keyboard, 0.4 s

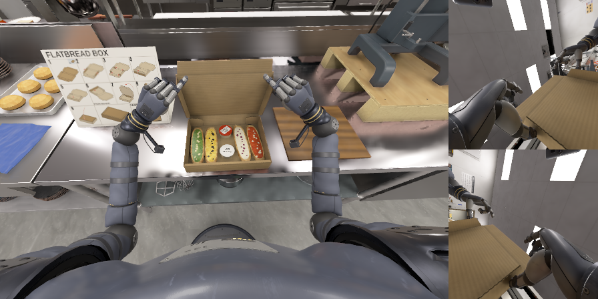R 142 283 420, -64 -10 76, -45 -75 -48, 58, tips 14 -3 124, 15 97 126, 6 44 74, -10 40 66, -21 39 60. L -133 281 405, 56 -12 82, -49 75 44, 57, tips 13 2 124, 15 -96 125, 6 -44 74, -10 -40 66, -21 -39 60. Base. Head -4 57. Camera 538, 0 84 54, 100 0 0

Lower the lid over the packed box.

R> d7 f7 s29 i1 e1 j9 x16 thumb 1 0 0 L> a3 f8 s29 i2 q1 l9 x16 thumb 1 -1 1
